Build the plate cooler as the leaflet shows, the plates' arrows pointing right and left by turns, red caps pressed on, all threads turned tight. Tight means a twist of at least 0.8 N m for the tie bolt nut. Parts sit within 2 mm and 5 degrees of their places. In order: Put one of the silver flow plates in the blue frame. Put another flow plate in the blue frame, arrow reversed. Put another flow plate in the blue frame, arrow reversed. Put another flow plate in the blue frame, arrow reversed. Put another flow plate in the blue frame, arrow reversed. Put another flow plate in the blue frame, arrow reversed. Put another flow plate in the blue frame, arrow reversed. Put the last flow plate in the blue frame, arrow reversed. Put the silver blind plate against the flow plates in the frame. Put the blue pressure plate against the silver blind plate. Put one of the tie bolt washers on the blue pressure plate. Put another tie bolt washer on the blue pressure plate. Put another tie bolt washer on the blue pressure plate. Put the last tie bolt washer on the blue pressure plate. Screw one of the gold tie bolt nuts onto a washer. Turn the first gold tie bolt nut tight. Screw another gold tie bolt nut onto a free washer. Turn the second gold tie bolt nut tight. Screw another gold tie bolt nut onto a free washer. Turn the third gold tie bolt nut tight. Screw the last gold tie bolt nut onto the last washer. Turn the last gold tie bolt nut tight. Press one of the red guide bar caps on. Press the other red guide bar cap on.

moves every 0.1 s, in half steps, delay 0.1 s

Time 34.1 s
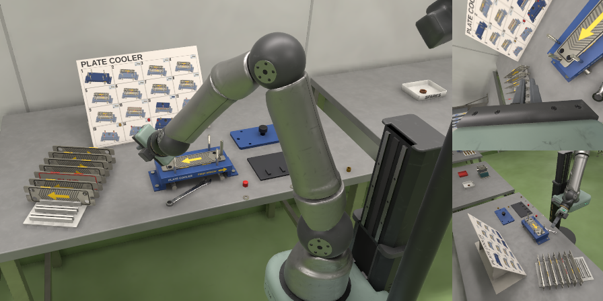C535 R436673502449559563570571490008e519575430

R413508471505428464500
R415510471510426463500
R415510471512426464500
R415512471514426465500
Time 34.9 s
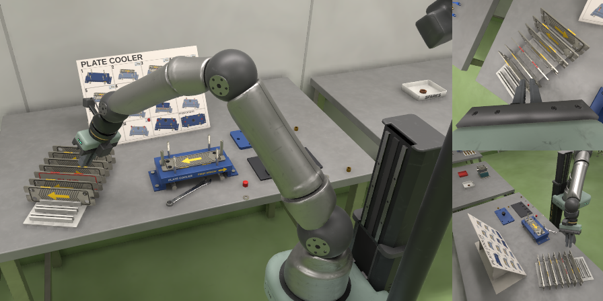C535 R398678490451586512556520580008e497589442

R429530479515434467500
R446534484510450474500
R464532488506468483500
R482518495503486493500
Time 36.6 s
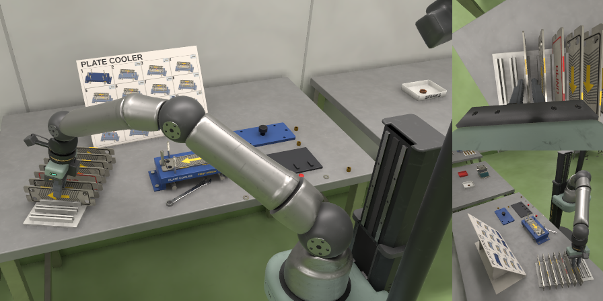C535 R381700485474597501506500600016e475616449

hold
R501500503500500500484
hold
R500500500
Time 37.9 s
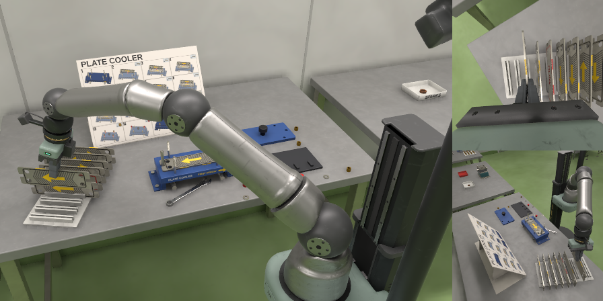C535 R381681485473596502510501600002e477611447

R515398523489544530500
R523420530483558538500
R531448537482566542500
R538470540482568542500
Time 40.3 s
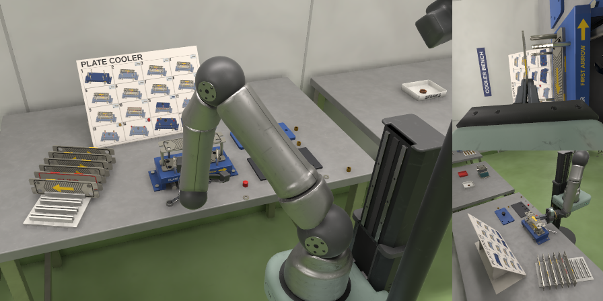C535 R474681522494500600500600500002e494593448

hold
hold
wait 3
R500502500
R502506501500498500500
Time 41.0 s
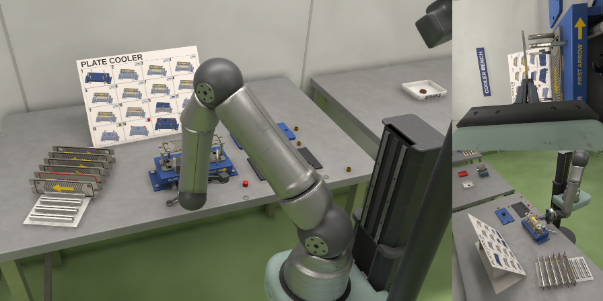C535 R473682522494500600500600500002e494594448

R502510501
R500510500
R500510500
R500510500
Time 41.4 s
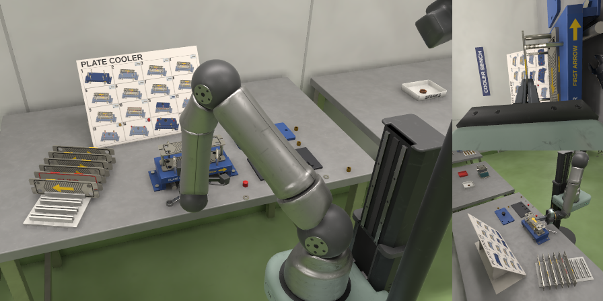C535 R473684522493500600500600500002e492595449

R500510500498500499500
R500510500496500499500
R500510500493500497500
R500512500491500496500
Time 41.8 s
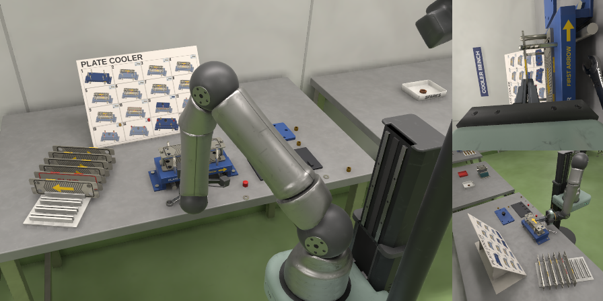C535 R473686522493502600501600498002e491597449

R500512500489500496500
R500512500489500496500
R500512500488500498500
R500514500488500498500
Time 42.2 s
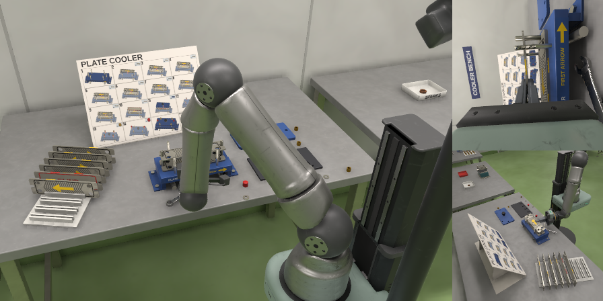C535 R473689522493511599504599490002e493595449

R500512500489500496500
R498512499489500496500
R500512500489500496500
R500514500489500496500
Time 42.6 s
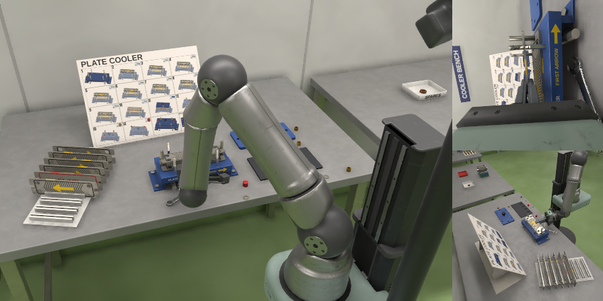C535 R473692522494520598507598481002e495593449

R500510500493500497500e510494506
hold
hold
R498500499500500500500
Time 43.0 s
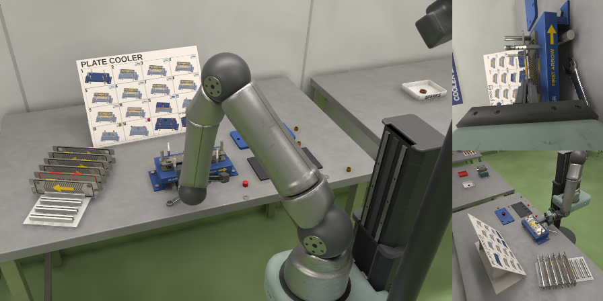C535 R473693522494524597508597476002e497592450

hold
R500500500500500500510
R500500500500500500507
hold
hold
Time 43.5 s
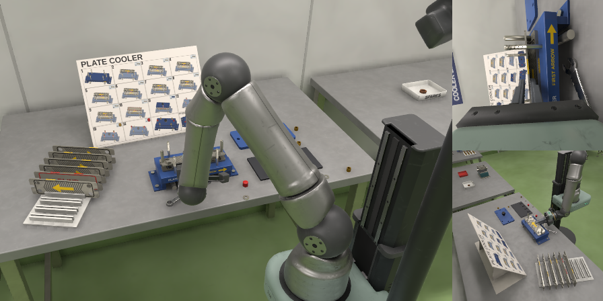C535 R473693522494524597508597476008e497592450

hold
hold
R502494477
R504484456
R503466454
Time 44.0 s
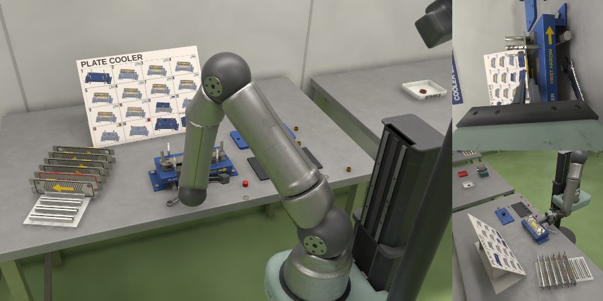C535 R474692519494525597508597476008e497592449

R498450467500498500500
R482430485495494496500
R460422504488488491500
R421446515482474485500
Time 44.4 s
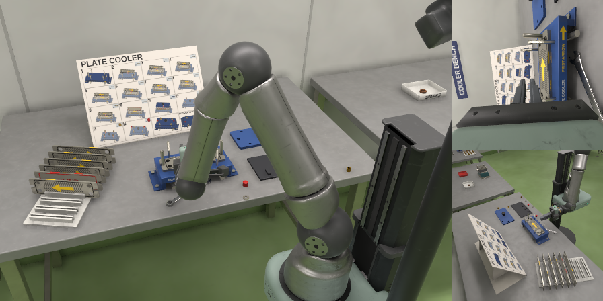C535 R471680513491527596511596474008e506583440

R386480518477460476500
R371498519478450472500
R370504514481442471500
R370506508487436467500
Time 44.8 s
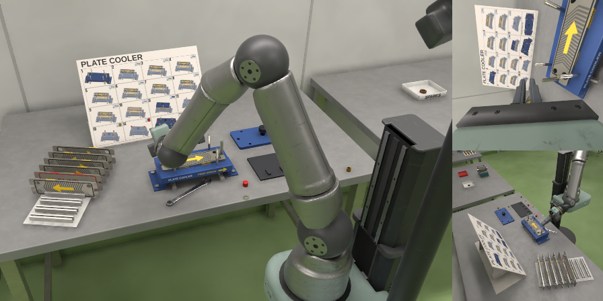C535 R446675517469545584537587467008e514578438

R374504505491432467500e480518529
R382504500498430465500e473522530
R389506498503428465500
R396506492507426464500
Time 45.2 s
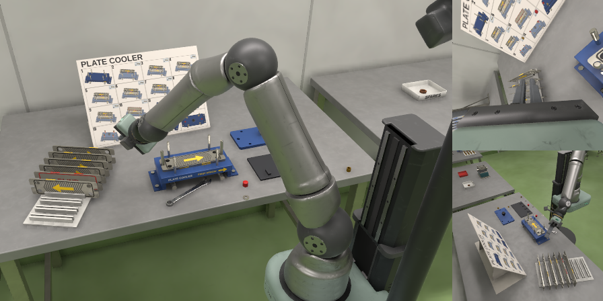C535 R419676518446560559570571492008e509582443

R406506489510426463500
R417508487514426465500
R424512486516424463500
R436512488517424462500
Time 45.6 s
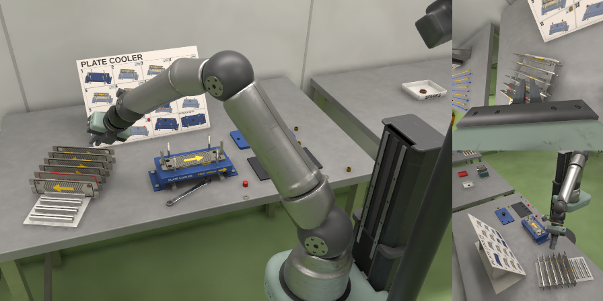C535 R399677516439573532578548541008e499590447

R444514485519424462500
R454516487519426462500
R460518487517426462500
R467522485517428462500
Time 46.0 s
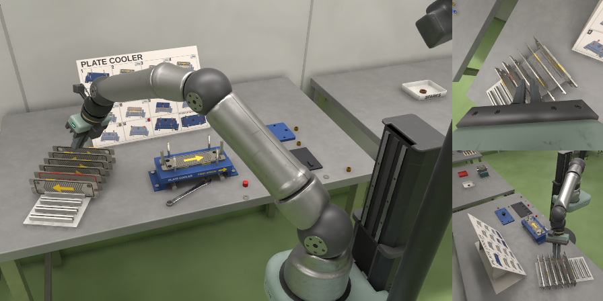C535 R387680513451587510550518585008e488603454

R476526489516436463500
R485530490511450472500
R490532494507466481500
R494518498504484491500
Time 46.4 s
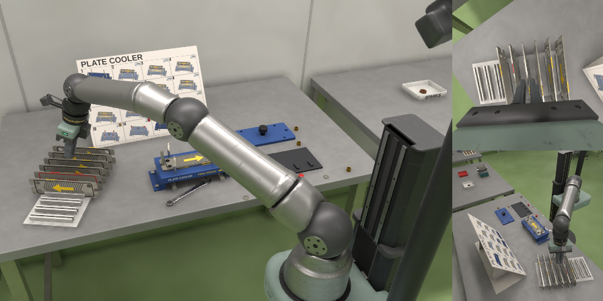C535 R383686510472596502511501599008e477623460

hold
R500500500
hold
hold
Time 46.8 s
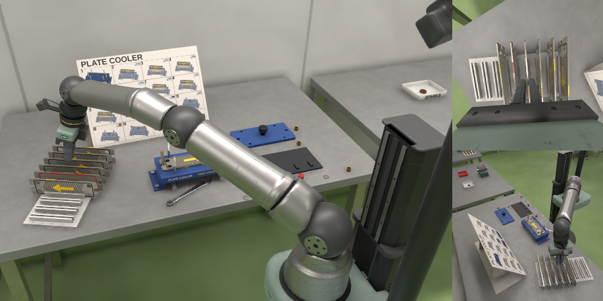C535 R383688510474597502507500600008e474629461

R500498500
hold
hold
R500520500500500500508
R500540500
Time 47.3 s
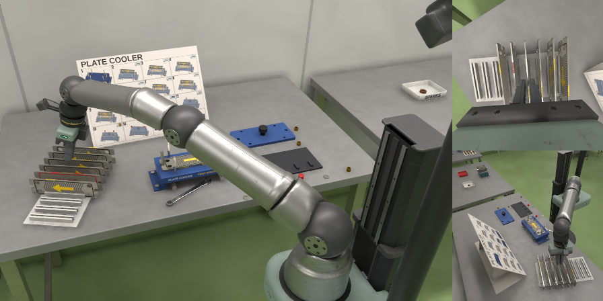C535 R382688510474597502507500600008e474628461

R500548500
R502542501
R502534501
R500522500
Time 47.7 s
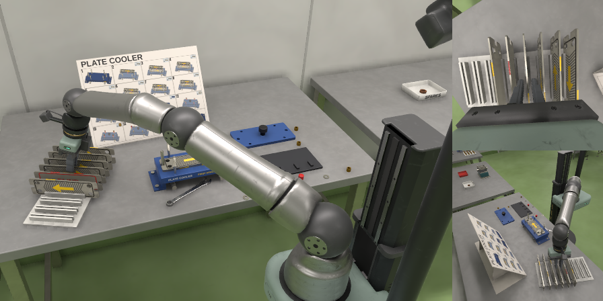C535 R383698510474597502507500600016e474630461

R500512500
hold
hold
hold
R500500500500500500484
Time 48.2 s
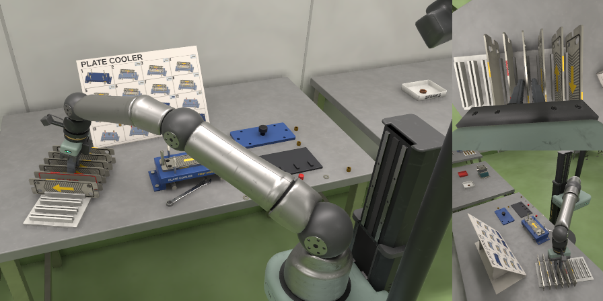C535 R383700510474597502507500600016e474630461

hold
hold
hold
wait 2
R500476500
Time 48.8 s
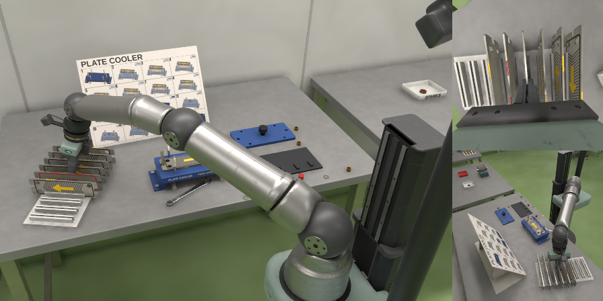C535 R383700510474597502507500600002e474630461

R500450500500502500500
R502420501501504503500
R506402500502508505500
R520400503506520513500
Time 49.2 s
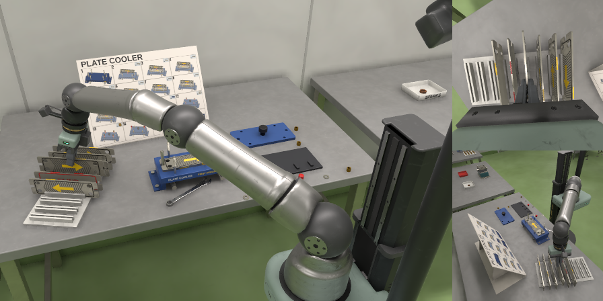C535 R383690510473596503508500600002e475627461

R529410507508532523500
R541422509508542529500
R552436509508550535500
R562450511510554542500
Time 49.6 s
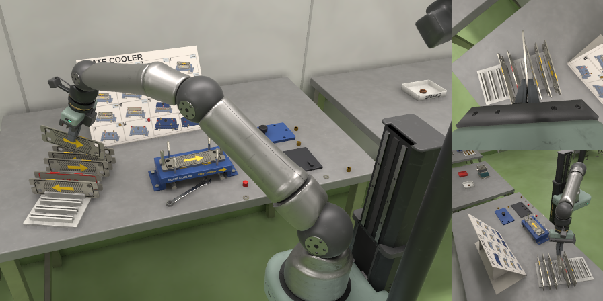C535 R389670512461591515531498595002e486604452

R569462511508554546500
R574476513503554548500
R579484513500554551500
R585490513498554555500
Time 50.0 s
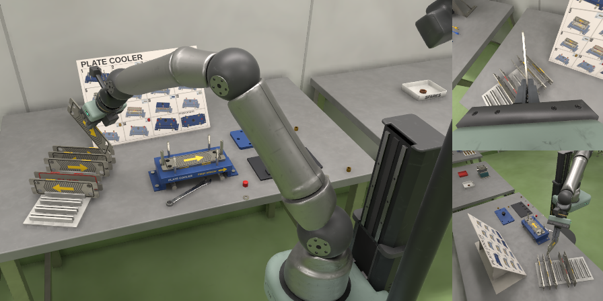C535 R404661514443572540566511574002e503584439

R590496515497554557500
R597502516496554556500
R599510515495552558500
R598516514495552558500
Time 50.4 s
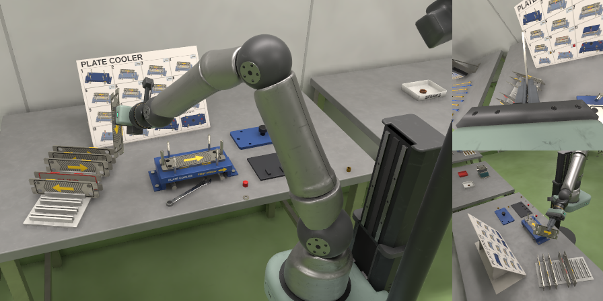C535 R424660517439547564579545542002e516577435

R598520514494552560500
R598522512496552561500
R596526513499550559500
R589532513501550558500
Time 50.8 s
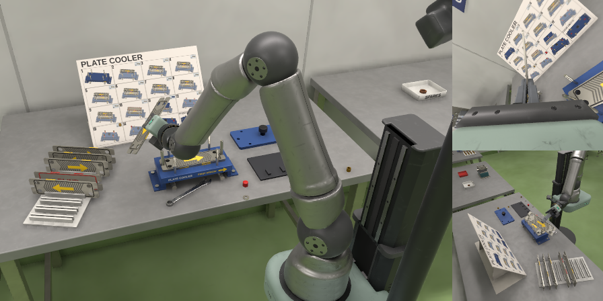C535 R446664520452524584560579511002e517577437

R586536510505550560500
R581542507506546558500e440546544
R572548508508540552500
R553548507508532541500
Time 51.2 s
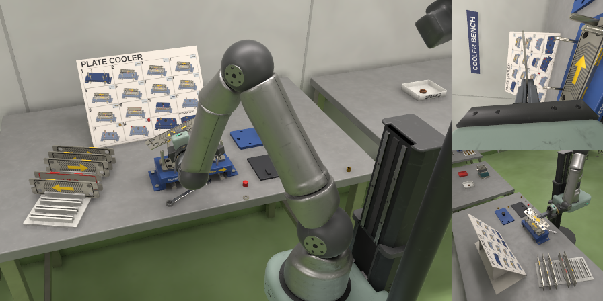C535 R466671521479507598520598498002e506584444

R525546501505518521500
R510536502502506507500
R501518503
hold
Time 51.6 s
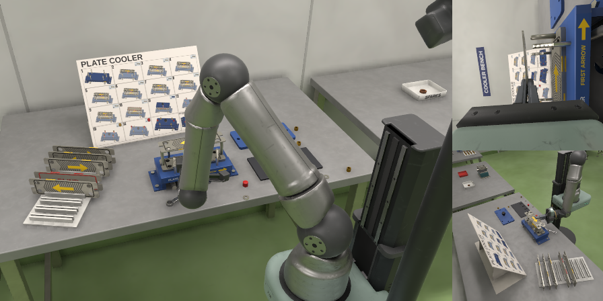C535 R473681522494500600501600500002e496593451

hold
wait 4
R501502498
R501506498
R499508497
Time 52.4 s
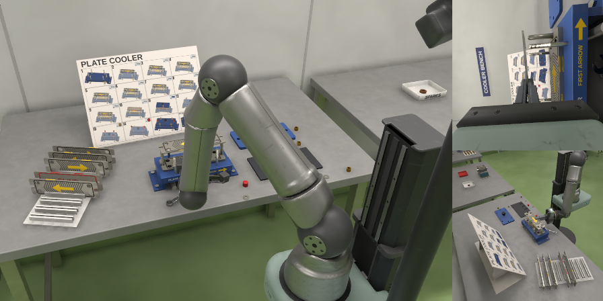C535 R473682522493500600501600500002e496594451

R501510498
R501510498
R500512500
R500512500498500499500
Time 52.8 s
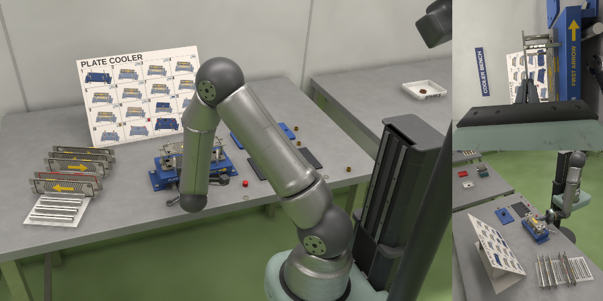C535 R473684522493500600501600500002e494596452

R500510500494500498500
R500510500490500498500
R500512500488500498500
R500514500487500495500
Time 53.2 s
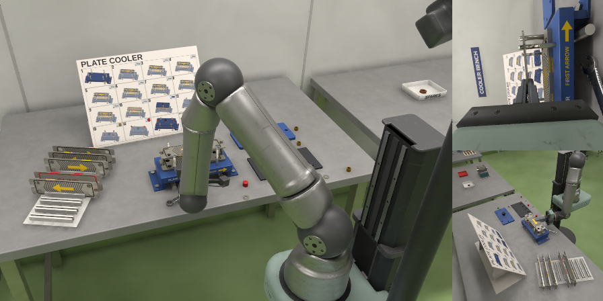C535 R473686522493504600502600496002e494596452

R500514500487500495500
R500514500487500495500
R500514500485500494500
R498514499486500497500
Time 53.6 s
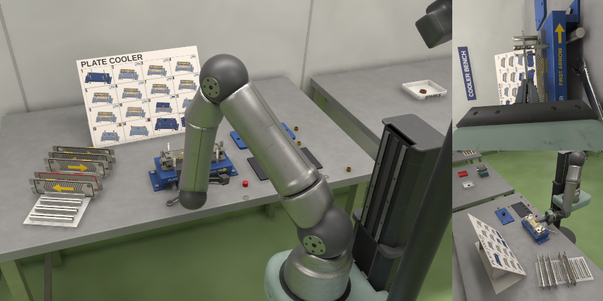C535 R473690522494515599505599486002e497594452

R498512499486500497500
R500510500489500496500
hold
hold
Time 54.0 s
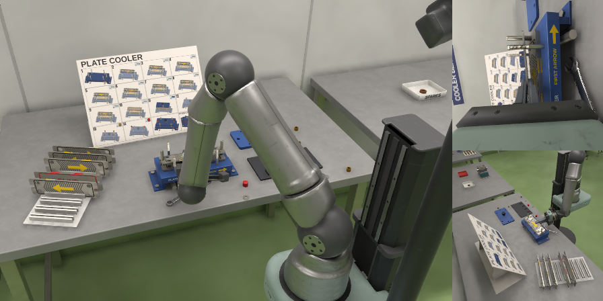C535 R473692522494525597508597476002e499591452

hold
R500500500500500500510
R500500500500500500507
hold
hold
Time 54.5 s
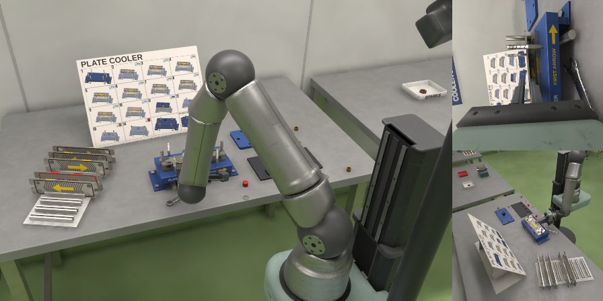C535 R473693522494525597508597475008e499591452

hold
hold
R502494477
R503486458
R502472456
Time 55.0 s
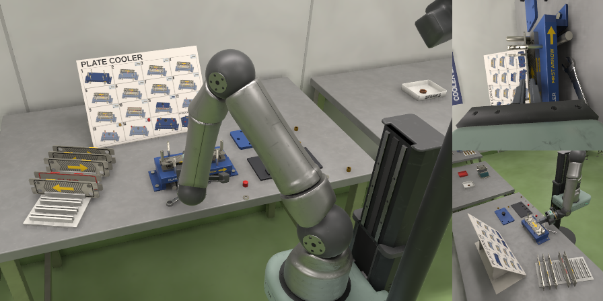C535 R474692519494525597509597475008e500591450

R501456464501498498500
R490434477497492492500
R474424490492482486500
R455444494488466476500
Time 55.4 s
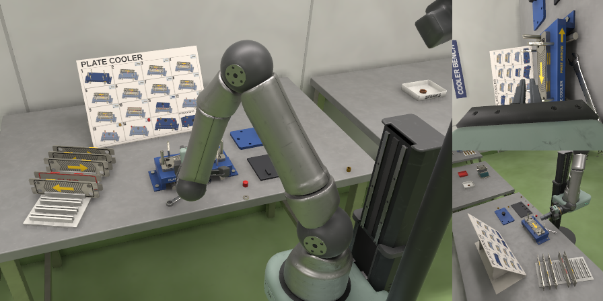C535 R472680512491527596514596474008e507583442

R435472490486452465500
R424486486485444460500
R423492483488442459500
R419496482492440460500
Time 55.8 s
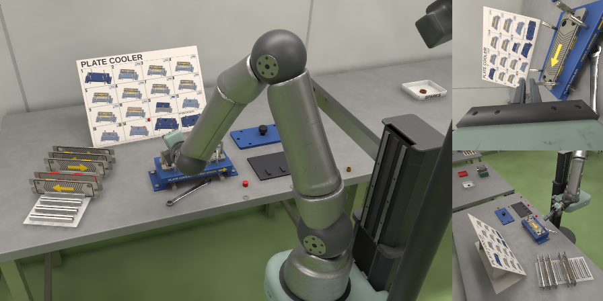C535 R458674509467543584548585476008e521575435

R415500482495438462500
R411500481500434461500
R407502479502434462500
R403504478506432462500
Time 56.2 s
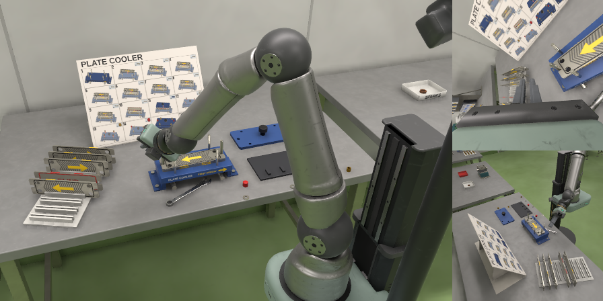C535 R438673506446558562576565505008e523574435

R400506477509430461500
R399510478511430461500
R398512476512430462500
R402514477513432460500e429542522
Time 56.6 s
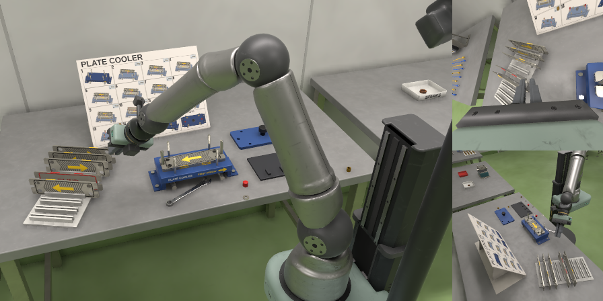C535 R416675501440572535577539551008e514579439

R404516476514432458500
R408520478513432460500
R417522483511434459500
R423526483509436461500
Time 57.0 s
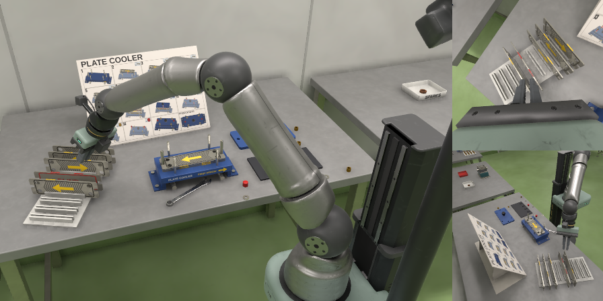C535 R395679496453587515547511588008e497590445

R431530484505442464500
R452530490502456473500
R471528493500472483500
R486516497500486494500
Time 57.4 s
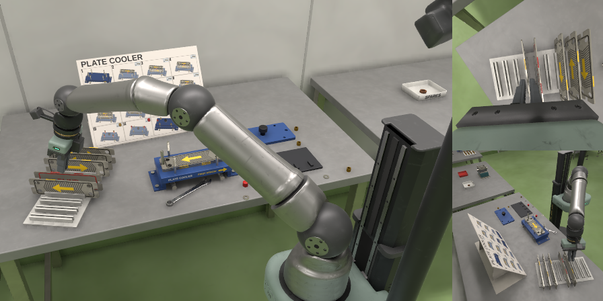C535 R383686493473596503511500599008e480611452

hold
hold
hold
hold
R500520500500500500508
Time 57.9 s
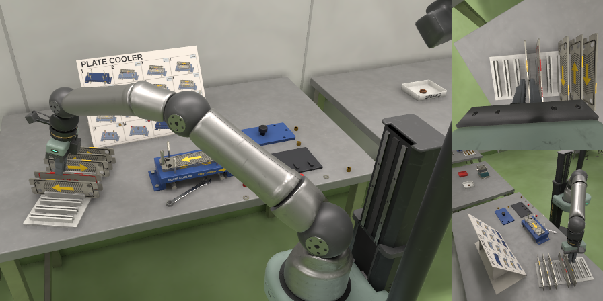C535 R382687493474597502507500600008e477615453

R499542502
R499550502
R500544500
R500534500
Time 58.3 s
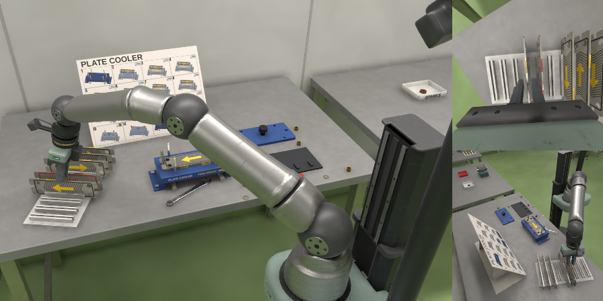C535 R381695493474597502507500600016e476618454

R500522500
R500512500
hold
hold
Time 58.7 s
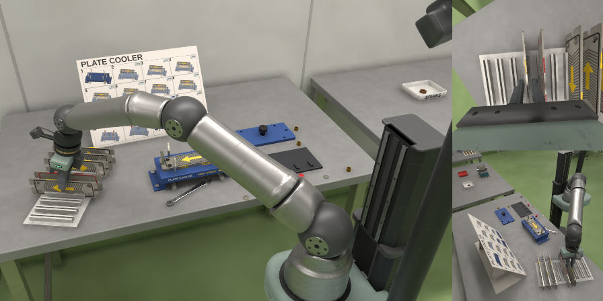C535 R381700493474597502507500600016e475619455

hold
R500500500500500500484
hold
hold
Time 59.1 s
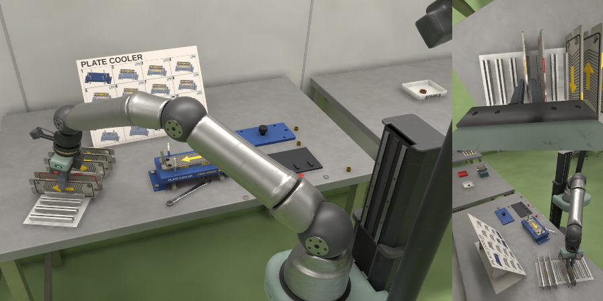C535 R381700493474597502507500600002e475619455

hold
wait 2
R500476500
R500446500
R502414501499502502500
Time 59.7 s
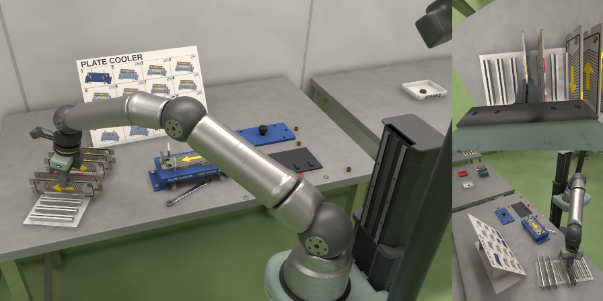C535 R381698493474597502507500600002e476619454

R501396503498510506500
R508394507493532519500
R517404513487552534500
R527430519482564540500
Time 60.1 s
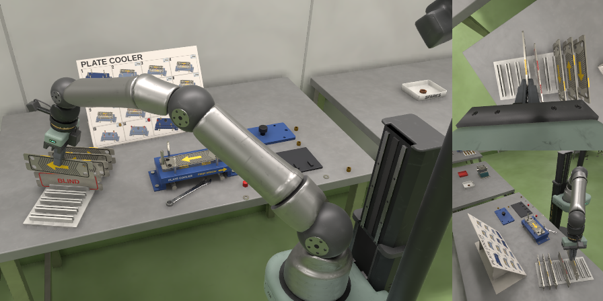C535 R382677494468595503519503598002e481609452

R532460523480570542500
R538484530480572542500
R548492536482574540500
R556498539482574540500
